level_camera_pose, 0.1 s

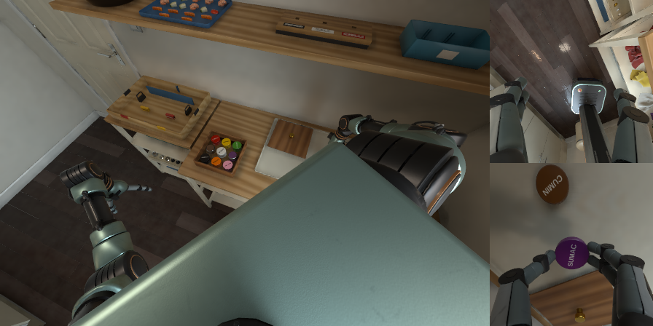R 446 756 475, 0 100 0, -71 0 -71, 46, tips 0 -32 145, 12 31 146, -12 32 146. L -479 677 197, 0 100 0, 82 0 58, 126, tips 0 75 145, 12 -74 147, -12 -74 147. Base. Camera 1684, 0 88 48, 100 0 0
R612689369500600500429500429046t500500500i500500500m500500500 L380669299500600500582500558126t500500500i500500500m500500500 B500500500

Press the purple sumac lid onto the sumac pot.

R601682369499600500427499431032t500508498i500495499m500494499
